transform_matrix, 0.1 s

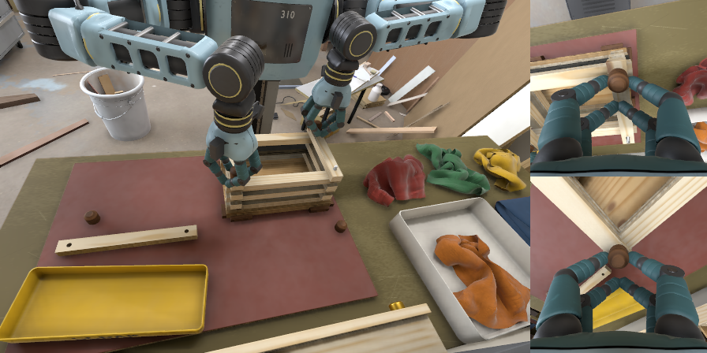R 466 -126 164, -1 0 -100, 65 76 -1, 20, tips 19 -18 131, 19 18 131, -19 7 127, -19 -4 127. L 325 109 163, 0 0 -100, 13 99 0, 20, tips 18 17 131, 19 -19 131, -19 -6 127, -19 6 127. Base. Camera 790 -162 551, -62 20 -76, 17 98 12
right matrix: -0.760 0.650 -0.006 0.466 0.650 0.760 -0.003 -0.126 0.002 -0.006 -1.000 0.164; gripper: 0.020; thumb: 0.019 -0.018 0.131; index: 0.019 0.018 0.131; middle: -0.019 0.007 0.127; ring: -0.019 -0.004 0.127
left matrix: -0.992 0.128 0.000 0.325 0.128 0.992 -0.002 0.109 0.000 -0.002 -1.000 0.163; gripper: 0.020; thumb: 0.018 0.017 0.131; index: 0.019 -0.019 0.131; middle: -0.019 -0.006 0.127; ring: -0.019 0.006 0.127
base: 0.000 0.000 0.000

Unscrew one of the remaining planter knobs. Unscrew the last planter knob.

right matrix: -0.759 0.651 -0.004 0.466 0.651 0.759 -0.003 -0.126 0.001 -0.005 -1.000 0.164; gripper: 0.005; thumb: 0.019 -0.014 0.130; index: 0.019 0.011 0.129; middle: -0.019 0.004 0.126; ring: -0.019 -0.001 0.126
left matrix: -0.991 0.130 -0.002 0.325 0.130 0.991 -0.002 0.108 0.002 -0.002 -1.000 0.163; gripper: 0.006; thumb: 0.018 0.013 0.130; index: 0.019 -0.012 0.129; middle: -0.019 -0.003 0.126; ring: -0.019 0.003 0.126
